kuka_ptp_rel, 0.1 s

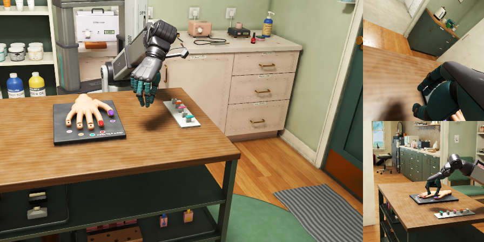R joints 16 118 211 -29 -87 40, 706 -274 95, 4 -7 -100, 46 -89 8, 24, tips 15 28 122, 24 67 123, 6 67 123, -9 31 78, -18 32 70. Torso joints 300. Camera 1547 -851 524, -68 59 -44, 63 78 6

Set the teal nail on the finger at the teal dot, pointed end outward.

PTP_REL {A1 -0.84, A2 -0.04, A3 -2.3, A4 1.96, A5 0.85, A6 -2.54}
GRIP(24.3)
